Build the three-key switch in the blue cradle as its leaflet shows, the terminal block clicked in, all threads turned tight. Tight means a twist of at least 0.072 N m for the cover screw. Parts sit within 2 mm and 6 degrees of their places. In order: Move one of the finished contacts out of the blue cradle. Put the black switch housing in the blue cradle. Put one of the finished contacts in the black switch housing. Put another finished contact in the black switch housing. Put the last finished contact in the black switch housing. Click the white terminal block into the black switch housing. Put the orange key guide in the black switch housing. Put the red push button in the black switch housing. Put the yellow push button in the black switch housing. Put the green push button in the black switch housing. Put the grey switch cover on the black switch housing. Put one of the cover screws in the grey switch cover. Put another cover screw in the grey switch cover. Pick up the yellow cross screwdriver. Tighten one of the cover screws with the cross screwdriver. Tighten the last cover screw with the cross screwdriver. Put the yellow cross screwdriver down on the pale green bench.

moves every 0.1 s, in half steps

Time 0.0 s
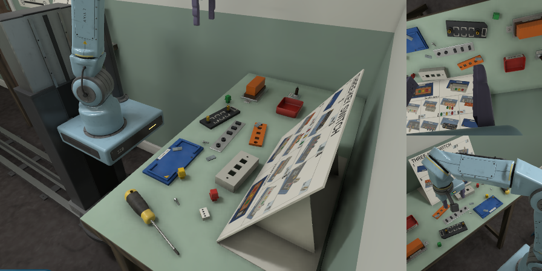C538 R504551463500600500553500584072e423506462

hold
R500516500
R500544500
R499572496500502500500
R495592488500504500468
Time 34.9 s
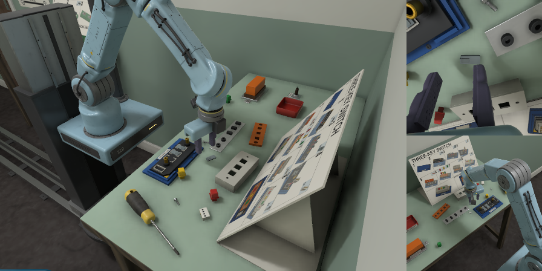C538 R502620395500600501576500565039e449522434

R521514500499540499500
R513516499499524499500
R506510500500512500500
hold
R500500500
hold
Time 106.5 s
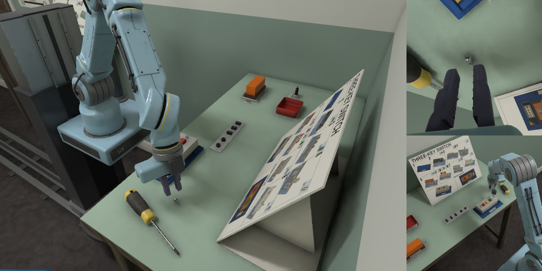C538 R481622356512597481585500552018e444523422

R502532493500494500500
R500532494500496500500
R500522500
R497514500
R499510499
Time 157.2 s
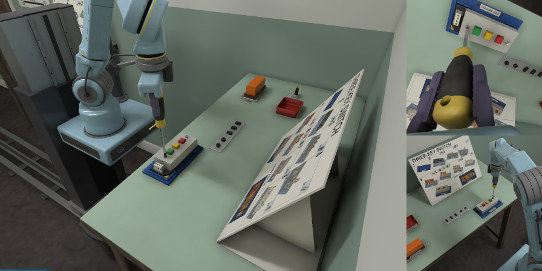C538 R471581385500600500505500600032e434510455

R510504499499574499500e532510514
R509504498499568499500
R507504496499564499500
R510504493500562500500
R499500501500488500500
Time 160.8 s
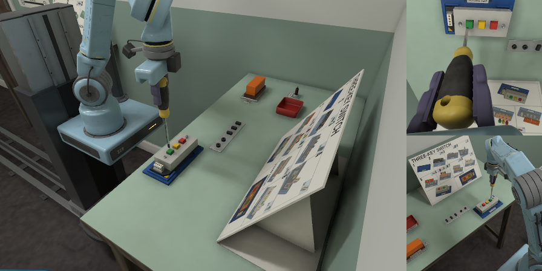C538 R475577390500600500522500598032e433509458

R518498543501402501500
R518498540501400501500
R518500540500400500500
R514500533501398499500
R512498525501404499500
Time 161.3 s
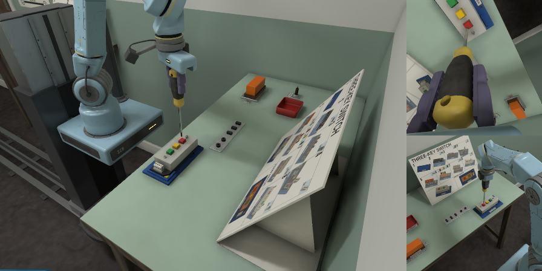C538 R479576401500600500433500574032e424507458

R512500516500424500500
R509500513500444500500e501500504
R505506506500468500500
R501510501
R499510499
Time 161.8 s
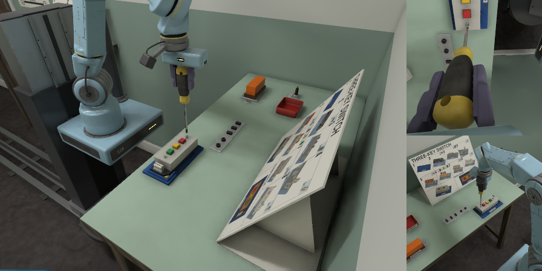C538 R481578404500600500407500538032e424507458

R500508500
hold
hold
hold
R500504497
R500506497
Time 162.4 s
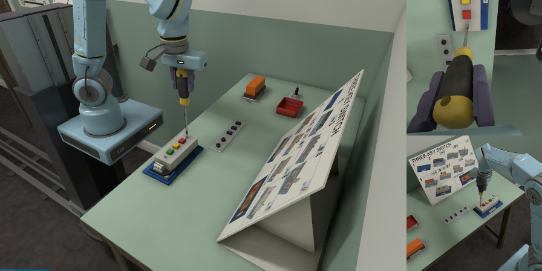C538 R481579404500600500408500538032e424507458

R500508497
R500508500
R500508500
R500506500
hold
hold
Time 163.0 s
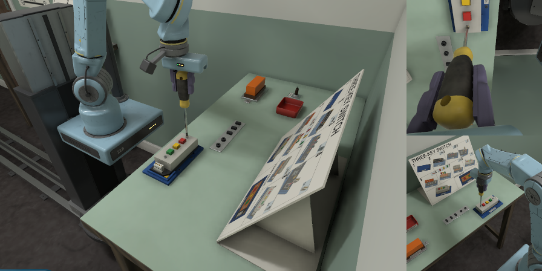C538 R481580403500600500408500538032e425507458

R501508504500524500500
R503508506500550500500
R505508509500574500500
R510508508501590501500
R511508509500600500500e525506518
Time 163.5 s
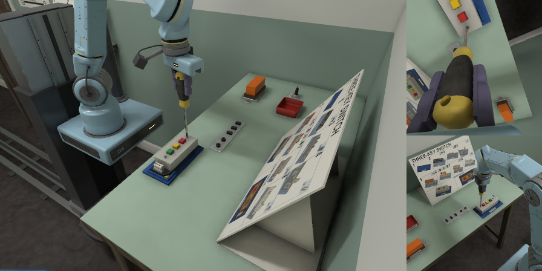C538 R482580405500600501438500579032e426507459

R515508508499602501500e526508522
R517508506499604501500e529510520
R517508501500608500500e533512521
R516508499499610499500e540514526
R514506495499612499500e545516529
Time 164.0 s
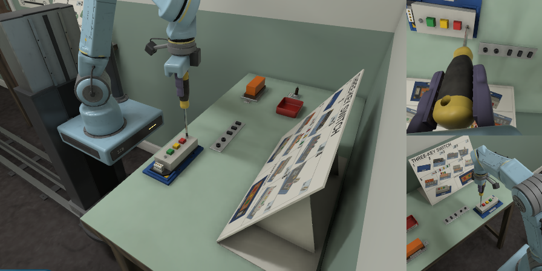C538 R486580406500600501532499595032e434510465

R515506492499614499500e552522531
R515506489499612501500e559528532
R513506488499614501500e566536534
R509506486497616500500e569542534
R505506485497614500500e571546533
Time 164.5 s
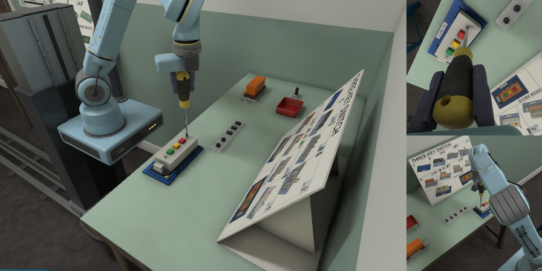C538 R489580403500600501598500518032e449517473

R499506484497614500500e575552529
R496506484497614500500e575556523
R495506483499616501500e574562519
R492506485499614501500e570566512
R488506487499612501500e566568510
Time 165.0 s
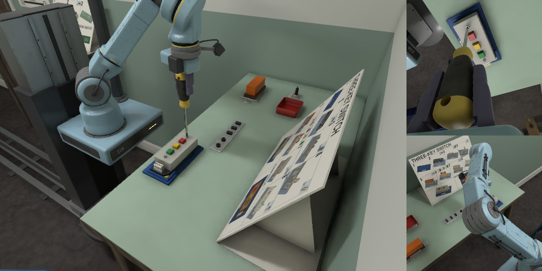C538 R488580399501600501562501421032e468532478

R486506494496612501500
R485506495497614503500
R486506499497602503500
R487506498499580501500
R492504500499550501500
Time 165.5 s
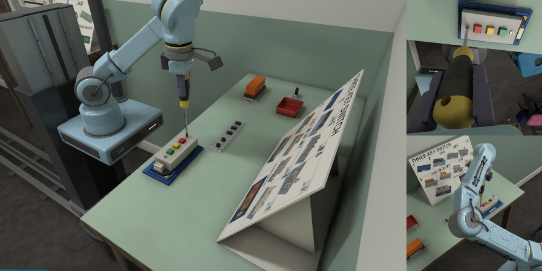C538 R484580398501600500472501404032e481547478

R496498498499514501500
R501494501497494503500
R501490501
R500492500500488500500
R504496499500468500500
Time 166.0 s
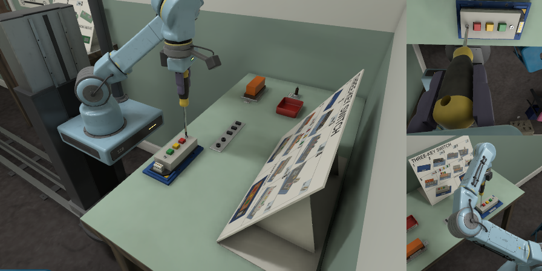C538 R484579399500600499469499405032e481547478

R511498498501440501500e477470502
R514498501501412501500e463452501
R511498503501394499500e448440502
R512498508501392499500
R511498509500390500500
